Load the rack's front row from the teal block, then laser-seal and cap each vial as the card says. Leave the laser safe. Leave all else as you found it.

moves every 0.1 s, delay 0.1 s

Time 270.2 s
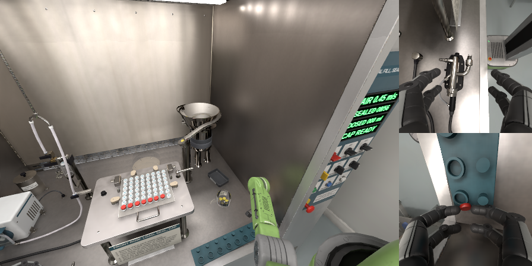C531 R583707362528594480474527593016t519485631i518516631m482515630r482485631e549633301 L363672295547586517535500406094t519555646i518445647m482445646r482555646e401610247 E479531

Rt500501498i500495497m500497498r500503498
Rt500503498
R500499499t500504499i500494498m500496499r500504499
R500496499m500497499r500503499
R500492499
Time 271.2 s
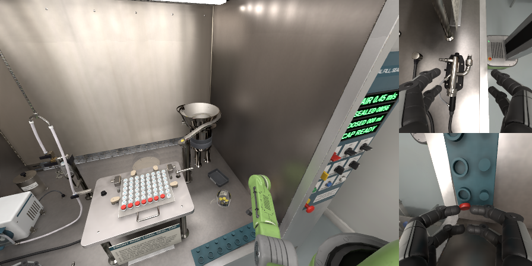C531 R583703362528594480474527593015t519485631i518515631m482509628r482491628e549632300 L363672295547586517535500406094t519555646i518445647m482445646r482555646e401610247 E479531

hold
R491481498502498500500e495502491
R480462497505496501500
R471458495507495501500
R466462493508495501500
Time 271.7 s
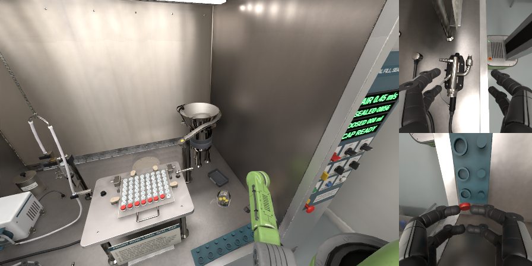C531 R575691361528595488469520593014t519485631i518515631m482508628r482492628e545631292 L363672295547586517535500406094t519555646i518445647m482445646r482555646e401610247 E479531

R463463494509494501500
R464463495509494502500
R464464495509494502500
R464464495509494502500
R465464494509494501500
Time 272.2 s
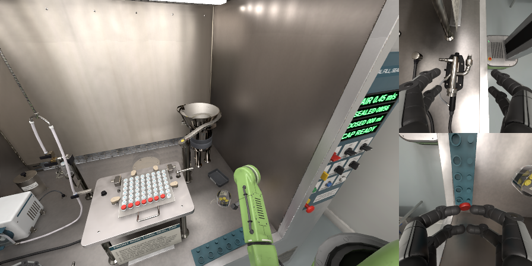C531 R555671360526596509458503591014t519485631i518515631m482508628r482492628e539628279 L363672295547586517535500406094t519555646i518445647m482445646r482555646e401610248 E479531

R464463494509494501500e494499488 Le500499500
R463464495508494502500e494500491
R462466496508494502500
R461468497507494501500
R459471498506494500500
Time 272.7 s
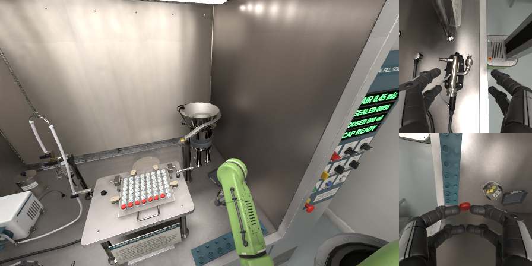C531 R534651358523593528448487585014t519485631i518515631m482508628r482492628e536625273 L363672295547586517535500406094t519555646i518445647m482445646r482555646e401609248 E479531

R456474501504493500500
R455478503503493500500
R453482505502493499500
R452485506500493499500
R452490507498494498500
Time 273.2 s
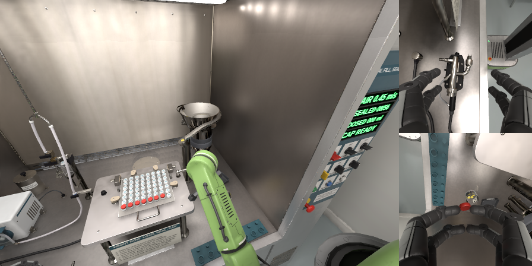C531 R509640361521591535438485577014t519485631i518515631m482508628r482492628e528618279 L363672295547586517535500406094t519555646i518445647m482445646r482555646e401609248 E479531

R451493509498494498500
R451496510497493498500
R451498511496493497500
R451499511496494497500
R452501511496494497500
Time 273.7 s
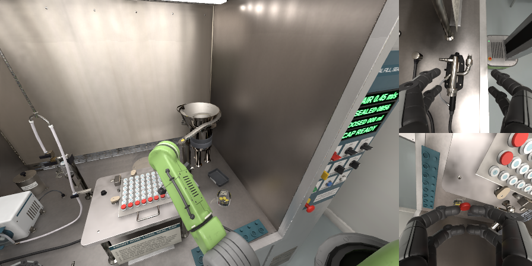C531 R484638366524592531430494571014t519485631i518515631m482508628r482492628e516611289 L363672295547586517535500406094t519555646i518445647m482445646r482555646e402609248 E479531

R461508509496495498500
R472515506497496499500
R487513503
R498506500
R503502499501499501500
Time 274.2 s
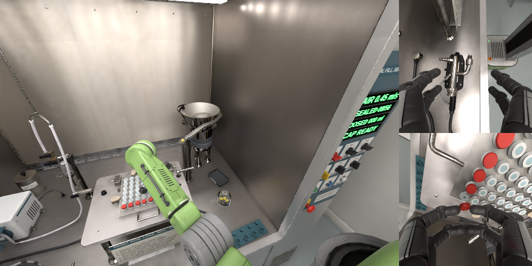C531 R468643370525593528425501566014t519485631i518515631m482508628r482492628e503605298 L364672295547586517535500406094t519555646i518445647m482445646r482555646e402609247 E479531

hold
R501500500
hold
hold
hold
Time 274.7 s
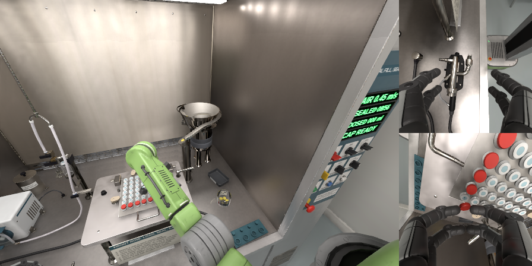C531 R468643370525593528425500566014t519485631i518515631m482508628r482492628e503606298 L364672295547586517535500406094t519555646i518445647m482445646r482555646e402609247 E479531

hold
hold
R503499499
R503499499
hold
hold
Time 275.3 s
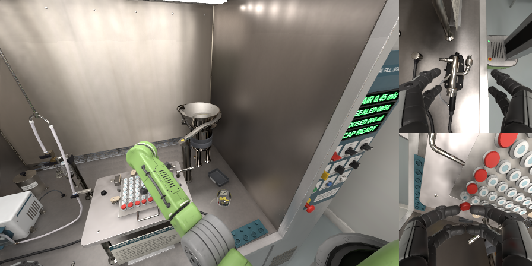C531 R468643370525593528425500566014t519485631i518515631m482508628r482492628e503606297 L363672295547586517535500406094t519555646i518445647m482445646r482555646e402609247 E479531

R501509499
R501517499
R501514499
R502507499
R502504499
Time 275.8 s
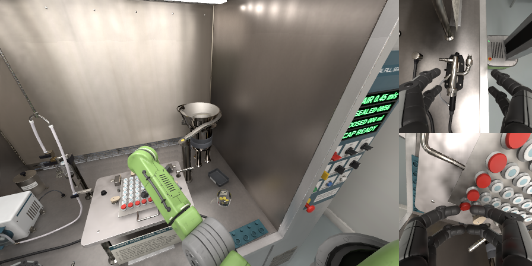C531 R468648370525593528425500566014t519485631i518515631m482508628r482492628e504609297 L364672295547586517535500406094t519555646i518445647m482445646r482555646e402609247 E479531

R501504499
R501505499
R502506499
hold
R502503500
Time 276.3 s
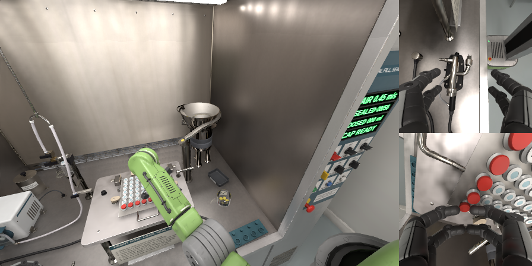C531 R468649370524593529425499566015t519484630i518515629m482508628r482492628e504610297 L363672295547586517535500406094t519555646i518445647m482445646r482555646e402609248 E479531

R502498500
R502493500
R502492500
R501495499
hold
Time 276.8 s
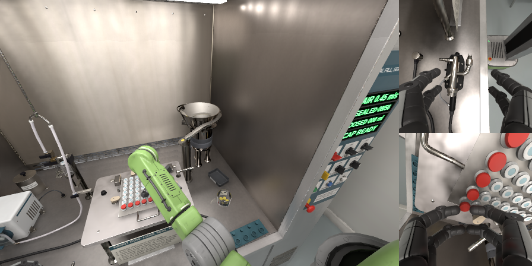C531 R468647370525593528425500566014t519484630i518515630m482508628r482492628e504608297 L364672295547586517535500406094t519555646i518445647m482445646r482555646e402609247 E479531

hold
hold
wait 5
R501496499
R501493499
hold
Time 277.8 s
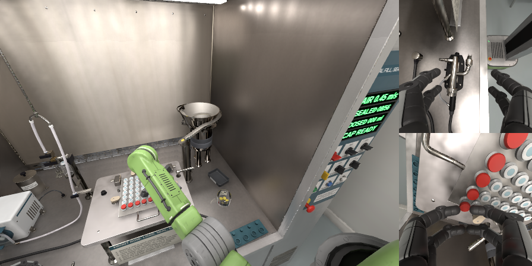C531 R468646370525593528425500566014t519484630i518515630m482508628r482492628e504608297 L363672295547586517535500406094t519555646i518445647m482445646r482555646e402609247 E479531

hold
hold
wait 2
R502494500
R502489499
R501492499
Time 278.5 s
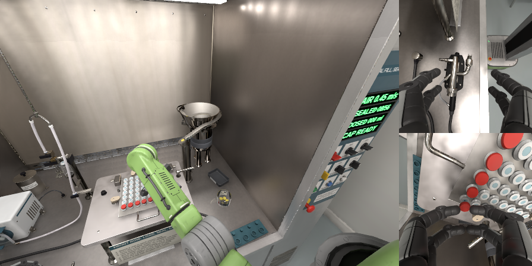C531 R468644370525593529424500566014t519484630i518515630m482508628r482492628e503606297 L364672295547586517535500406094t519555646i518445647m482445646r482555646e402609247 E479531

hold
hold
hold
hold
R502509499
R503517499
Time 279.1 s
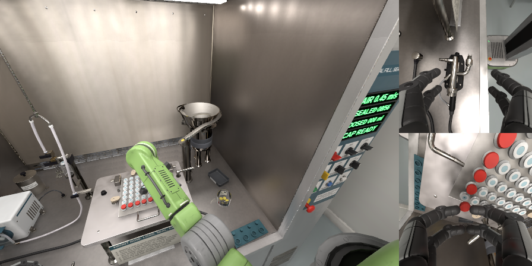C531 R468644370525593528425500566014t519484630i518515630m482508628r482492628e503607297 L364672295547586517535500406094t519555646i518445647m482445646r482555646e402609247 E479531

R503514500
R502506500
R501504499
R501504499i500495499
R501506499
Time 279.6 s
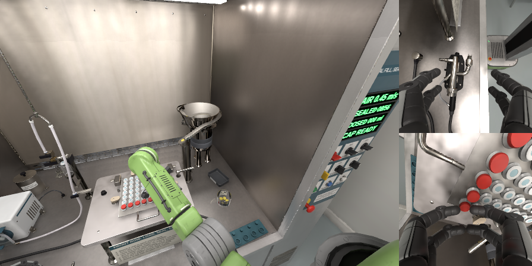C531 R468649370525593528425500566014t519485630i518515630m482508628r482492628e504609297 L363672295547586517535500406094t519555646i518445647m482445646r482555646e402609247 E479531

R502507499
hold
hold
R502500499
R502494499
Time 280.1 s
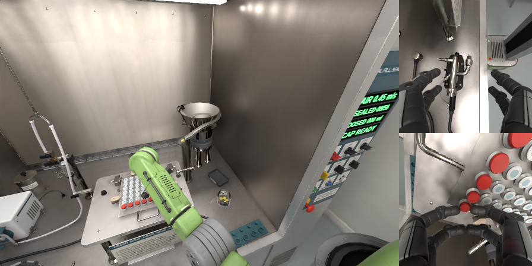C531 R468649370524593528425500566014t519485630i518515630m482508628r482492628e504609297 L363672295547586517535500406094t519555646i518445647m482445646r482555646e402609248 E479531

R501493500
R501495499
hold
hold
hold
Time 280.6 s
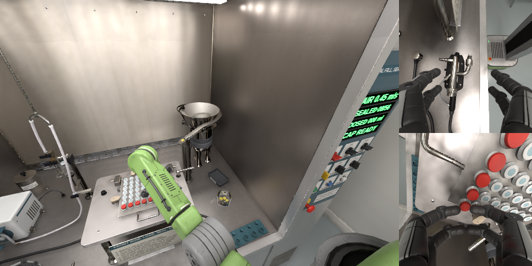C531 R468647370525593528425500566014t519485630i518515631m482508628r482492628e504608297 L364672295547586517535500406094t519555646i518445647m482445646r482555646e402609247 E479531

Ri500494497
hold
hold
R502502499
R502505499
hold
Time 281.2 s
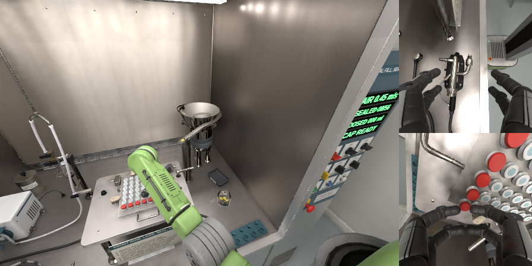C531 R468648370525593528425500566014t519485630i518515631m482508628r482492628e504609297 L364672295547586517535500406094t519555646i518445647m482445646r482555646e402609247 E479531

hold
hold
hold
R501501499t500502499i500497499
R501502499t500501500i500499500
R502501499t500499500i500501500m500501500r500499500
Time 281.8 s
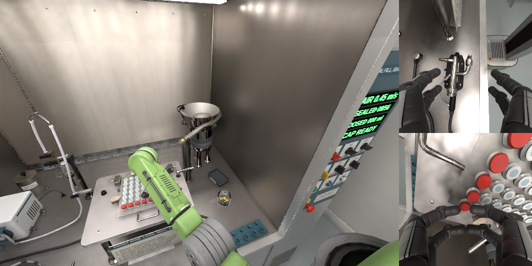C531 R468649370525593528425500566014t519485630i518515631m482508628r482492628e504609297 L363672295547586517535500406094t519555646i518445647m482445646r482555646e402609248 E479531

R502500500t500498500i500502500m500502500r500498500
R502498500t500497500i500503500m500503500r500497500
R503492499t500496500i500504500m500504500r500496500
R511477497t500496500i500504500m500508501r500492501
R521465494t500498500m500508502r500492502
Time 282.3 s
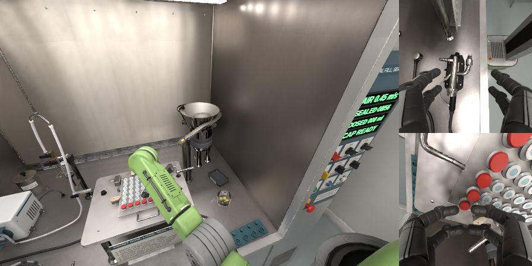C531 R469646370525593528425500566021t519481630i518518631m482512628r482488628e505607296 L364672295547586517535500406094t519555646i518445647m482445646r482555646e402609247 E479531

R536472491r500493502
R549485489m500504501e526507487 Le499499501
R554494488
R555496488
R555496488
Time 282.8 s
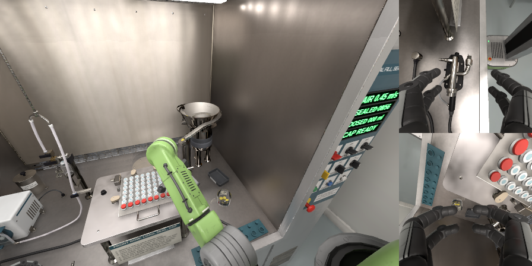C531 R491636365524593529424499565025t519480630i518520631m482519630r482481630e519609288 L363671295547586517535500406094t519555646i518445647m482445646r482555646e402608248 E479531

R554497488
R553497488
R551497489
R533498493
hold
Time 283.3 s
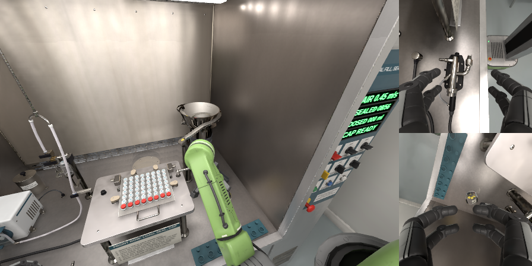C531 R518634359524593529424499565025t519480630i518520631m482520630r482480630e530618281 L363671295547586517535500406094t519555646i518445647m482445646r482555646e401608248 E479531

hold
hold
hold
hold
hold
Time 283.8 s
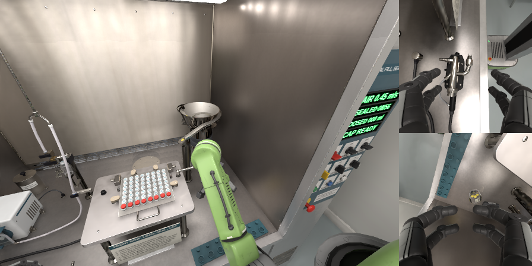C531 R519634359525593528425500566025t519480630i518520631m482520630r482480630e530617281 L363671295547586517535500406094t519555646i518445647m482445646r482555646e402608248 E479531

hold
R502500499
hold
hold
hold
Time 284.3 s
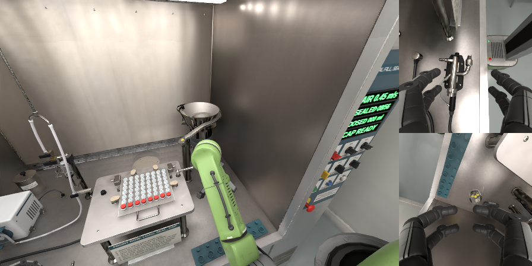C531 R519634359525593528425500566025t519480630i518520631m482520630r482480630e530617281 L363671295547586517535500406094t519555646i518445647m482445646r482555646e401608248 E479531

hold
hold
hold
hold
hold
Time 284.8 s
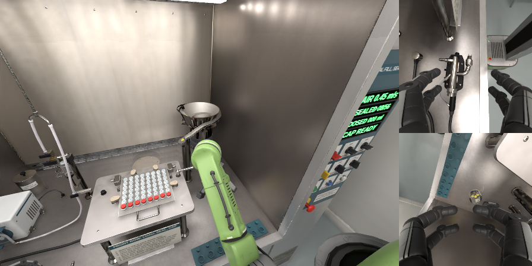C531 R519634359525593528425500566025t519480630i518520631m482520630r482480630e530617281 L363671295547586517535500406094t519555646i518445647m482445646r482555646e401608248 E479531

done
